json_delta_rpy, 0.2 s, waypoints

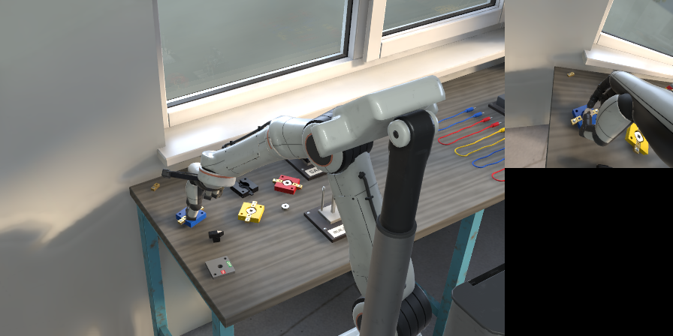R 716 118 28, 15 20 -97, 88 -47 4, 7, tips 25 46 155, 26 83 157, 9 64 89, -14 61 79, -31 60 72. Base. Camera -514 642 1128, 70 -41 -59, -50 -86 0

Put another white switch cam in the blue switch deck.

{"arm": {"position": {"x": -0.5, "y": 0.4, "z": -9.1}, "rotation": {"roll": 0.3, "pitch": 0.2, "yaw": -0.2}, "grip": 0.00, "thumb": {"thumb_x": 0.9, "thumb_y": 10.0, "thumb_z": -4.2}, "index": {"index_x": 1.6, "index_y": -9.6, "index_z": -4.6}, "middle": {"middle_x": 0.0, "middle_y": 0.0, "middle_z": -0.1}, "ring": {"ring_x": -0.2, "ring_y": 0.4, "ring_z": -0.3}, "little": {"little_x": 1.1, "little_y": -1.0, "little_z": 0.5}}, "base": {"forward": 0.0, "left": 1.1, "turn_left": 0.0}}
